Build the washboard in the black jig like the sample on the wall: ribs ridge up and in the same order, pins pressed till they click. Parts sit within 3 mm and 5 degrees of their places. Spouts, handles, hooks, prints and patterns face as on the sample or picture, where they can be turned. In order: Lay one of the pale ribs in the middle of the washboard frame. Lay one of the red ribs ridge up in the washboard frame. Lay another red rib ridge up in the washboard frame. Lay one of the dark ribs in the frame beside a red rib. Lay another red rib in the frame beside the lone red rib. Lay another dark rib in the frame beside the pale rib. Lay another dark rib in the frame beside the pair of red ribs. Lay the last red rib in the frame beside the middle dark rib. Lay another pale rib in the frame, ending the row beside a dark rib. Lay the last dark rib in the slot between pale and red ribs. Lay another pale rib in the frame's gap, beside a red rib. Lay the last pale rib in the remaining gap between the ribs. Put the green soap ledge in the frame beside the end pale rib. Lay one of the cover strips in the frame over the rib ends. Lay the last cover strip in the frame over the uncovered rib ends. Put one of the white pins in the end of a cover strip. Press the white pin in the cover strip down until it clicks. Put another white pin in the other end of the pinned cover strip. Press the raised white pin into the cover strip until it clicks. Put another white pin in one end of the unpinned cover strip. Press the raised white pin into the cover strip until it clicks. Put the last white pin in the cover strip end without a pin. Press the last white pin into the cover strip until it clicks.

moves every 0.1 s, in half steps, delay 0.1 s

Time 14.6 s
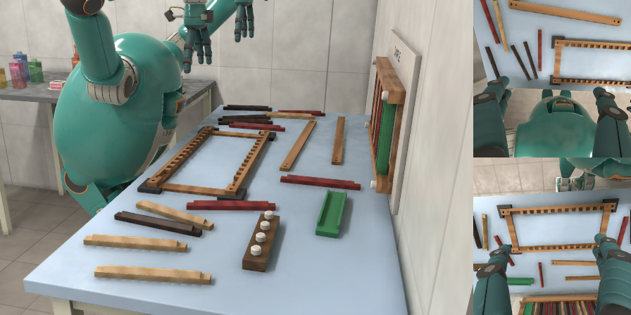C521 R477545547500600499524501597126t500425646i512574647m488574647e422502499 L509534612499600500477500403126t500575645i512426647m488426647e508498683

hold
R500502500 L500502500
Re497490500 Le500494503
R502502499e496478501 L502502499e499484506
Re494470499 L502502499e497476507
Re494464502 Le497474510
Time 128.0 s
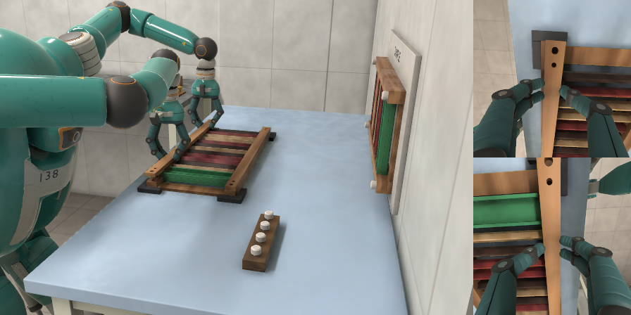C521 R460601526501600500403501525021t500481645i512519646m488519646e451548452 L479602599498600500597502476021t500519646i512481646m488481646e411521618

R500508500 L500508500
R500508500 L500508500
R500508500 L500510500
R500510500 L500512500
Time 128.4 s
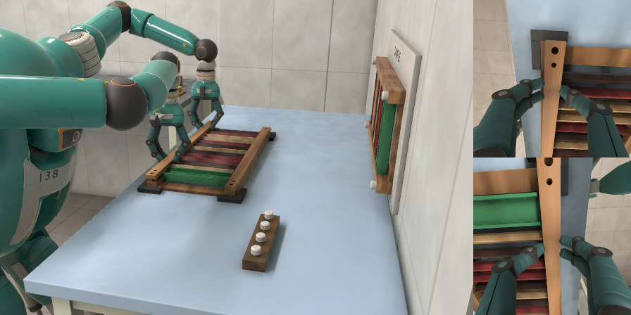C521 R460602526501600500403501525021t500481645i512519646m488519646e451549452 L479603599498600500597502476020t500519646i512481646m488481646e411521617

R500510500 L500512500
R500510500
hold
hold
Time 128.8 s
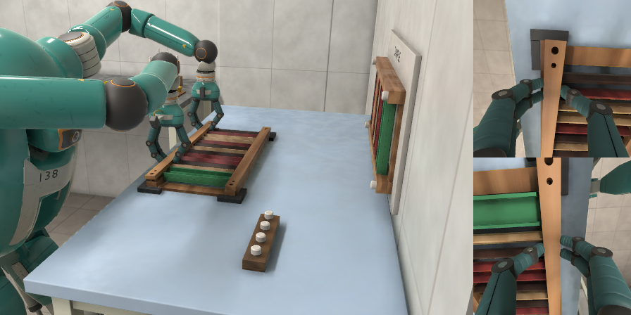C521 R460603526501600501403501525021t500481645i512519646m488519646e451549452 L479604599498600500597502476021t500519646i512481646m488481646e412521617

R500502500 L498502501
R501496502 L497494502
R501494502 L494494502
R500494500 L490494502
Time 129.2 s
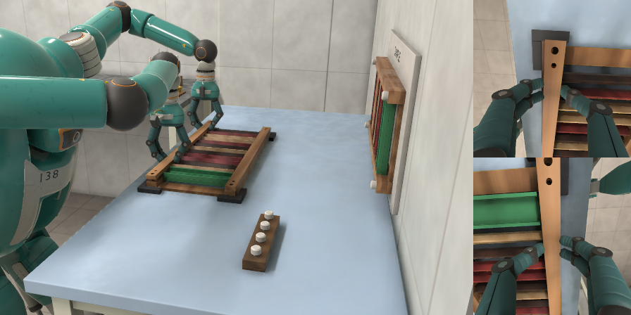C521 R460603526500600500403500524021t500481645i512519646m488519646e451549452 L478603599498600500597502476021t500519646i512481646m488481646e411521617

R500498500 L491498501
R500502500 L497502500
R500506500 L500508500
R500508500 L500510500
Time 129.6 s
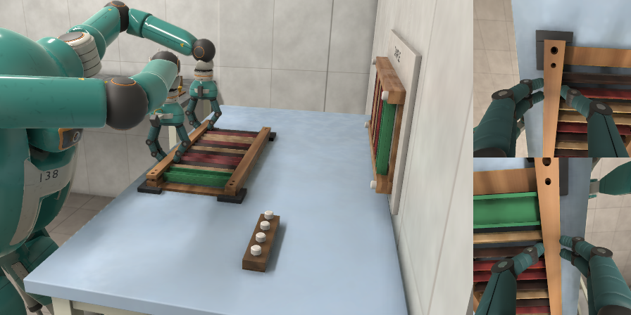C521 R460602526500600500403500524021t500481645i512519646m488519646e451549452 L477603599498600500597502476021t500519646i512481646m488481646e410521618

R500508500 L500508500
R500508500 L500506500t500486495m500511497
hold
hold
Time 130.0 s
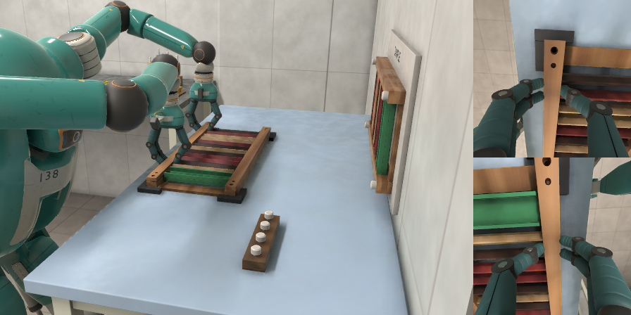C521 R460604526500600500403500524021t500481645i512519646m488519646e451550452 L477605599498600500597502476021t500519646i512481646m488481646e410520618

hold
Rt500507498i500495499m500494499 Lt500493498i500505499m500506499
Rt500501500i500499500m500499500 Lt500500501i500501500m500501500
Rt500499500i500501500m500501500 Lt500502500i500499500m500499500
Rt500497500i500503500m500503500 Lt500502500i500497500m500497500
Ri500503500 Lt500503499i500496500m500496500
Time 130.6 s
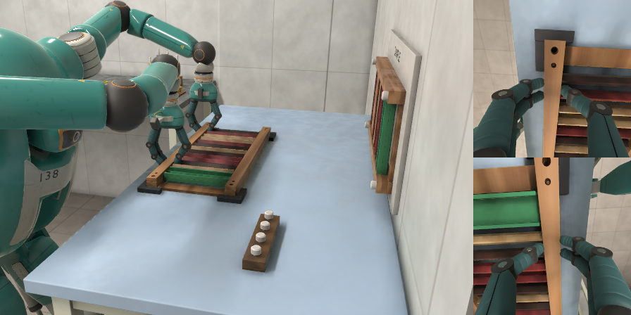C521 R460604526500600500403500524024t500479646i512520646m488520647e451550452 L477605599498600500597502476024t500521647i512480647m488480646e410520618

hold
Rt500498500 Lt500503500i500499500m500499500
Ri500501500m500501500 Lt500501500
R500496500m500501500 L500498500
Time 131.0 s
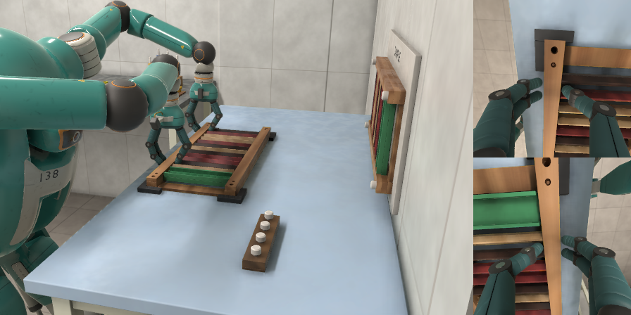C521 R460604526501600500403500524029t500476646i512522646m488522647e451550452 L477605599498600500597502476030t500524646i512477647m488477646e410520618

R500490500m500501500 L500490500
R500480497 L500478500i500499500m500499500
R501468494 L499466498e485506503
R505466477 L505460482
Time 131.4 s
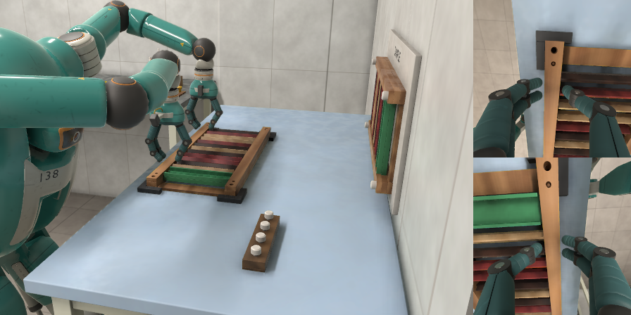C521 R460601526500600500403500524030t500476646i512523646m488523647e451549452 L477601599498600500597502476030t500525646i512477647m488477646e410520618

R509474447 L514460454
R514486426 L521468426
R515494421 L529482409
R515498421 L532494399
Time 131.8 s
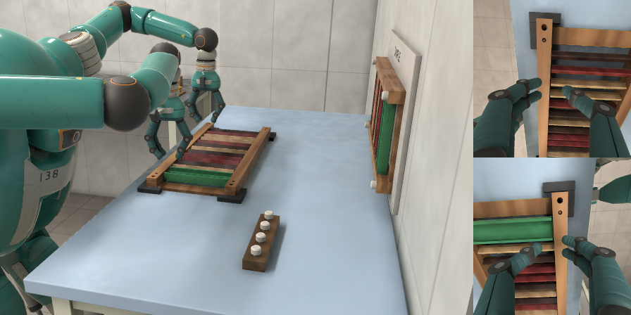C521 R462596513501600500403501524030t500476646i512523646m488523647e454546442 L481593588498600500597502476031t500525646i512476647m488476646e413520617

R514500422e508496421 L531498398
R514500422e504486422 L531500398500500500500
R512500420e500490424 L532500399
R514500419 L532500399
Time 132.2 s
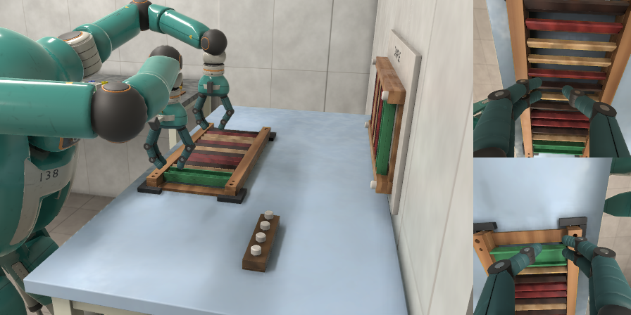C521 R465596496501600501403501524030t500476646i512523646m488523647e456546424 L487593565498600501597502476031t500525646i512476647m488476646e430518612

R515502421 L532500399e583490451
R515500421 L531498398e582486442
R514500422 L531498398e580488434
R514500422 L532500399
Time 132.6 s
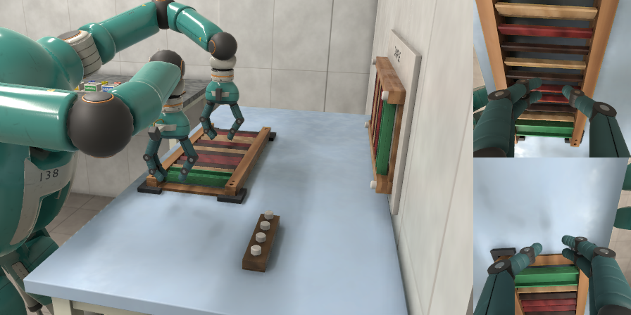C521 R468596478501600500403500524030t500476646i512523646m488523647e454546407 L494593542498600501597502476031t500525646i512476647m488476646e449516601

R515500421 L530500400500500500500
R515498421 L529500399
R514500422 L531500398
R514500422 L532498399498500501500e553496412
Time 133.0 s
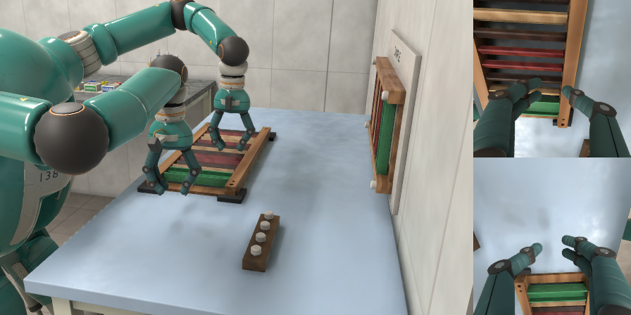C521 R471596461500600500403500524030t500476646i512523646m488523647e448546392 L501593520498600501597503476031t500525646i512476647m488476646e465515584

R514500422 L530498400e546498409
R514500422 L529498399
R514502422 L531500398
R515500421 L532500399500500500500
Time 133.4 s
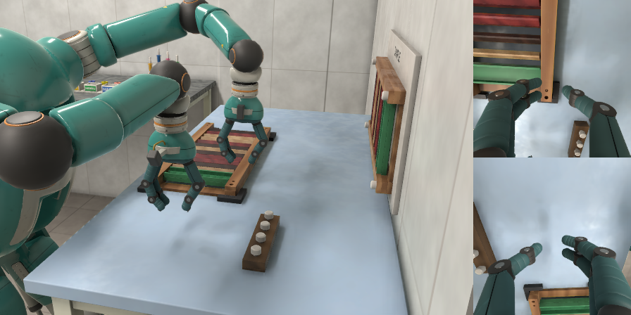C521 R474596443500600500403500524030t500476646i512523646m488523647e441546379 L507593497497600501597503476031t500525646i512476647m488476646e475516564

R515500421 L532500399
R514500429 L531500398
R510502444 L529500399
R507502461 L528502404
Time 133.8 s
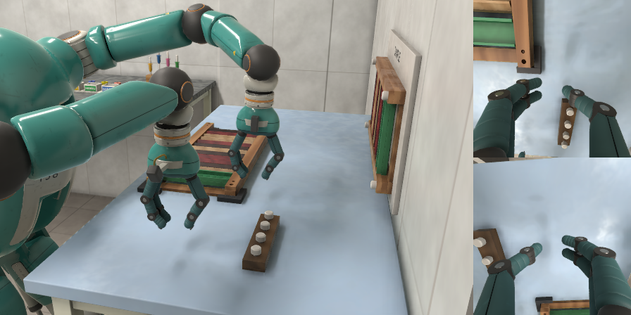C521 R477596427500600500403500524030t500476646i512523646m488523647e433545368 L514593474496600501597504476031t500525646i512476647m488476646e480520541

R504504475 L529504413500500500500
R504504485 L524508429
R501502492 L516512447
L511514468
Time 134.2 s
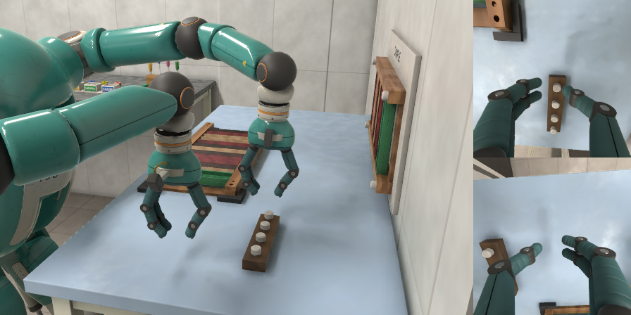C521 R478597422500600500403500524030t500476646i512523646m488523647e429545365 L519595457496600502597505476031t500525646i512476647m488476646e479526518

L507516483
L505512494
L502508499
hold
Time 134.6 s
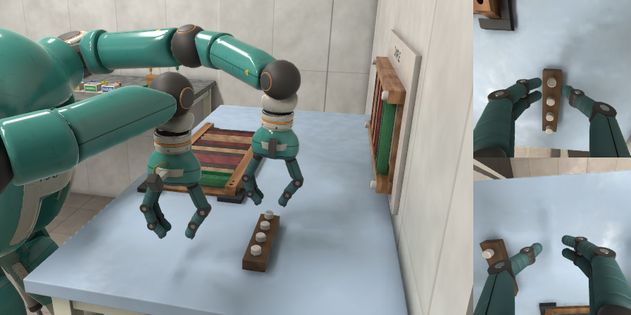C521 R477597422500600500403500524030t500476646i512523646m488523647e429545365 L521597453496600501597504476031t500525646i512476647m488476646e477530511

hold
hold
L502516499t500497499i500501500m500501500
L502530499t500493498i500505499m500504499
L500532500t500498499i500501500m500501500
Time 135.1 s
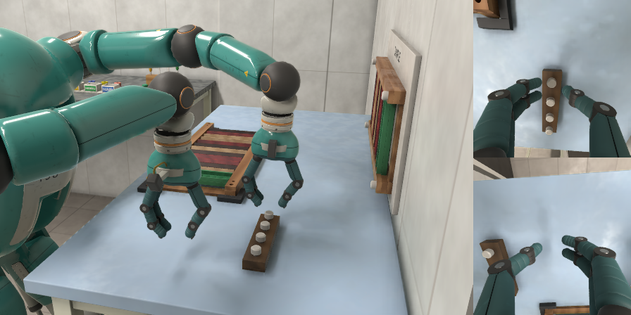C521 R477597422500600500403500524030t500476646i512523646m488523647e429544365 L521599453497600501597504476030t500524646i512476647m488476646e477531511

L500522500t500494498i500505499m500505499
R500500500 L500518500t500501501i500501501m500502501
L500512500t500497500i500503500m500502500
Lt500502501i500499500m500499500
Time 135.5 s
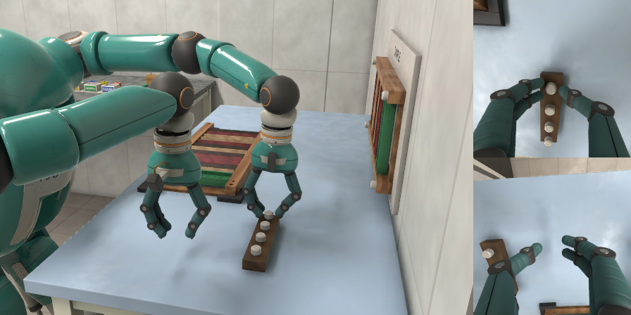C521 R477597422500600500403500524030t500476646i512523646m488523647e429544365 L520604453496600501597504476021t500519644i512480646m488480646e478534511

L500502500i500499500m500500501
Li500499500m500500501
hold
Rt500503500i500497500m500497500 Lt500497500i500504500m500505499
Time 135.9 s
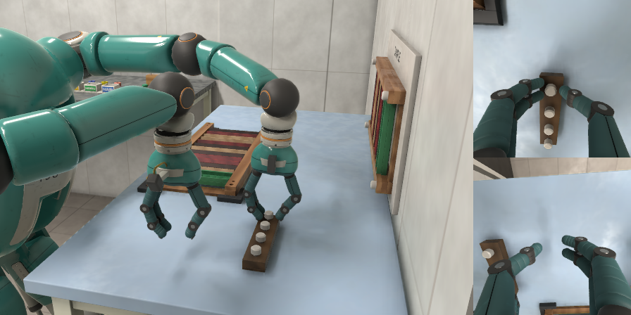C521 R477597422500600500403500524030t500476646i512523646m488523647e429545365 L521605453496600501597504476023t500520645i512480646m488480647e478534511

Rt500508498i500495499m500494499 Lt500496500i500505500m500506499
Rt500503500i500497500m500497500 Lt500496500m500506499
Rt500509497i500494498m500493498 Lt500496500i500505500m500505500
Rt500498501i500500501m500501501 Lt500496500i500505500m500504500
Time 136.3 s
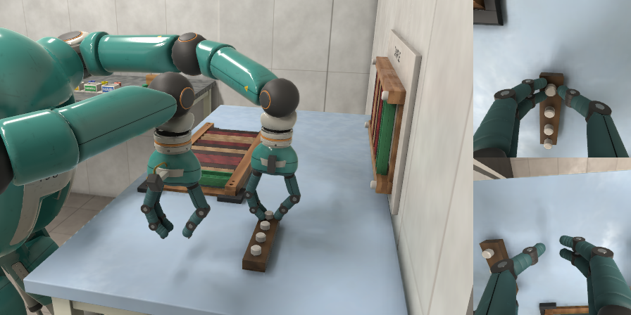C521 R477597422500600500403500524022t500481645i512519646m488519646e429545365 L520605453496600501597504476014t500516645i512484646m488486646e478534511

Lt500496500i500505500m500504500
Rm500503501 Lt500501500i500505500m500499500
Ri500501500 Lt500494497i500505498m500505498
Rt500499500 Lt500478489i500516492m500517492
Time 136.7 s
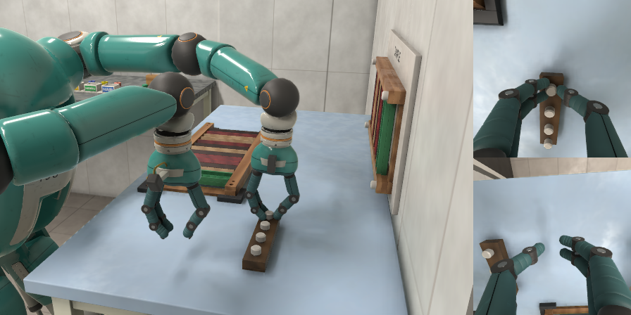C521 R477597422500600500403500524023t500479646i512520647m488520647e429545365 L520605453496600501597504476011t500515646i512488647m488487647e478534511

Lt500471484i500521489m500523489
L500498500
R503494500 L500492500
R508490501 L500484500t500475486
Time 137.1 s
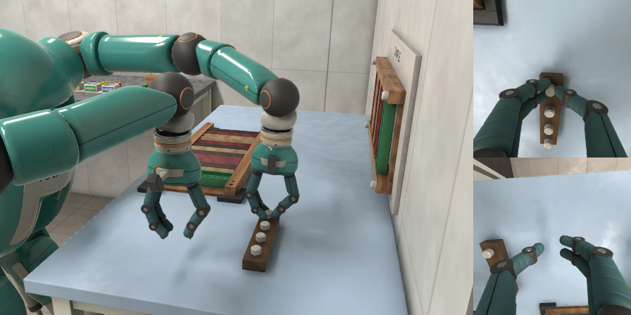C521 R477597422500600500403500524024t500479646i512520647m488520647e429545365 L521605453496600501597504476005t500512644i512490646m488489646e478534511

R514488502 L500472500
R518490505 L501460504
R521492505 L501450526
R522496507 L501448550
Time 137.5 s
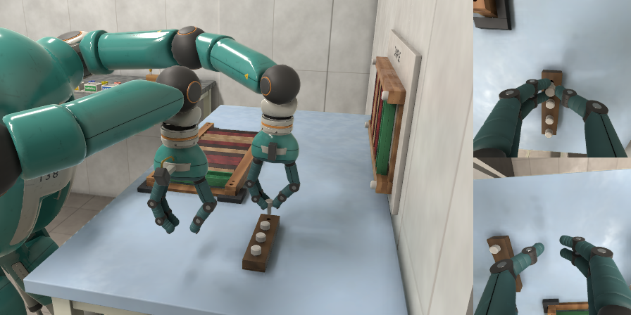C521 R481594422500600500403500524024t500479646i512520647m488520647e431544367 L521598454497600501597504476005t500512644i512490646m488489646e478531512

R522496507500500503500 L504462578
R523498505 L505480597e511466600
R523498505500500500500 L506494606e505474601
R522498504 L504500607500502503500e500484598
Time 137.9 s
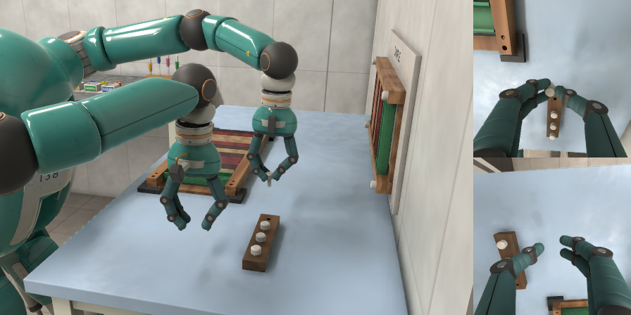C521 R486594424499600500403499524024t500479646i512520647m488520647e434543370 L522591472497600501597503476005t500512644i512490646m488489646e481522529

R522498504 L504500607
R522502507 L504502607501500502500
R523498505500500500500 L506500606
R522498504 L504500607
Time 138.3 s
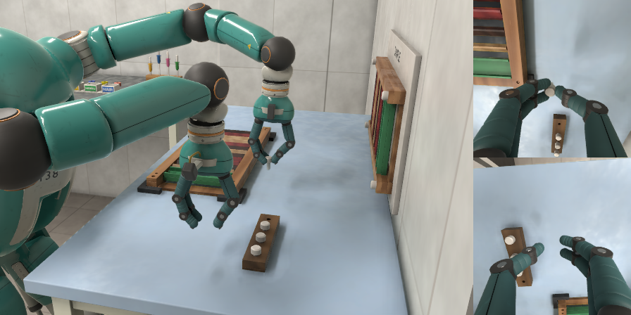C521 R491593425499600500403499524024t500479646i512520647m488520647e437543373 L523591496496600501597504476005t500512644i512490646m488489646e480520551

R522500504 L504500607501500502500
R522500507500500500500 L506500606
R522500507 L506502606
R523500505 L506500606
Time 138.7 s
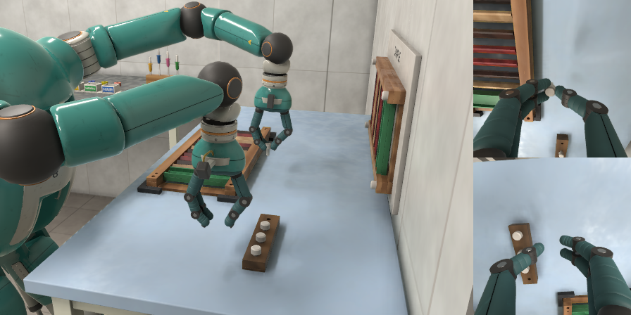C521 R496593426499600500403499524024t500479646i512520647m488520647e440543377 L524591519495600501597505476005t500512644i512490646m488489646e475519569

R523500505 L504500607501500502500e469496556
R521500505500500500500 L505500604e466498553
R521500505 L505500604e467502550
R523500505 L506500606e468502545
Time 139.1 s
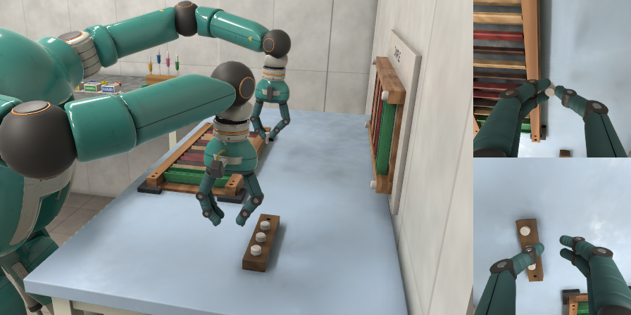C521 R501593427498600500403498524024t500479646i512520647m488520647e443543381 L525591543495600501597505476005t500512644i512490646m488489646e468519582

R523500505501500502500 L506500606e470502538
R522502504 L504502607e473502534
R523502505 L506502606501500502500
R523500505 L505500604
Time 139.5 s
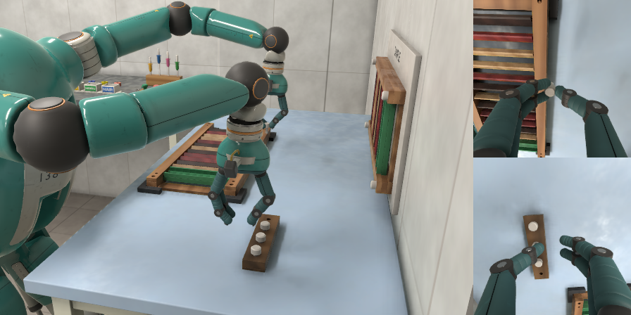C521 R506594428497600501403497524024t500479646i512520647m488520647e445543386 L527591567494600502597506476005t500512644i512490646m488489646e461520591

R522502507 L505500604
R521504505 L505502604
R522504504 L505506594
R522504504498500501500 L504510583
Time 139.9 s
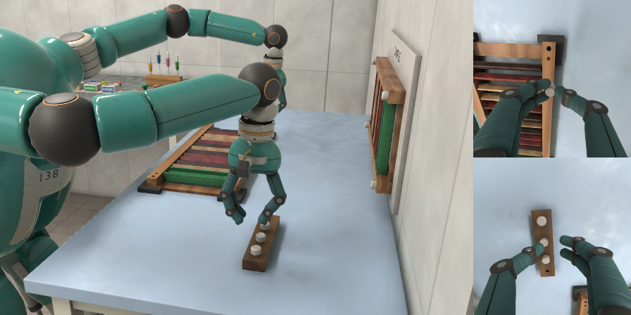C521 R511594429497600501403497524024t500479646i512520647m488520647e448542390 L528591590494600502597507476005t500512644i512490646m488489646e458522595

R522506507 L503516564
R521508505500500500500 L503522542
R514512502 L502520520
R508512501 L502516506
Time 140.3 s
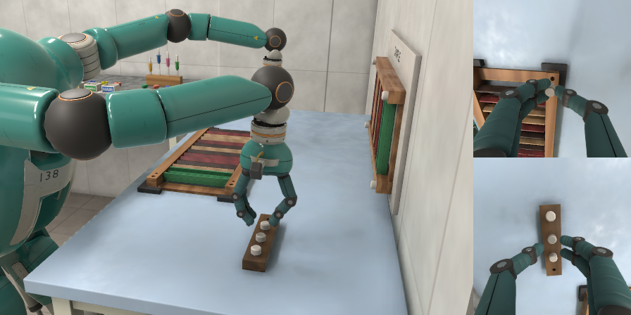C521 R515596430497600500403497524024t500479646i512520647m488520647e450542396 L528595602494600502597507476005t500512644i512490646m488489646e458525596

R504510502 L500512500
R503506500 L500506500
L500502500
hold
